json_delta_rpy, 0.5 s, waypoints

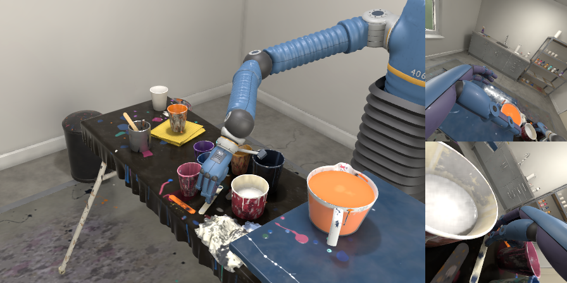R 1015 -106 18, 18 -10 -98, 93 35 14, 0, tips 14 31 144, 21 51 142, 1 35 82, -10 32 71. L 686 411 514, 57 -72 -40, -77 -63 5, 116, tips 15 27 139, 23 -111 142, 6 -111 142, -11 -111 137. Camera 1629 625 809, -55 -65 -53, -78 63 3

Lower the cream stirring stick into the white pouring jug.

{"right": {"position": {"x": 49.5, "y": 22.3, "z": -0.7}, "rotation": {"roll": 2.0, "pitch": -2.2, "yaw": -0.1}, "thumb": {"thumb_x": -0.2, "thumb_y": -0.5, "thumb_z": -0.1}, "index": {"index_x": 0.2, "index_y": 0.3, "index_z": 0.0}, "middle": {"middle_x": 0.0, "middle_y": -0.7, "middle_z": -0.8}, "ring": {"ring_x": 0.1, "ring_y": -0.1, "ring_z": -0.2}}, "left": {"position": {"x": 0.6, "y": 0.2, "z": -0.4}}}
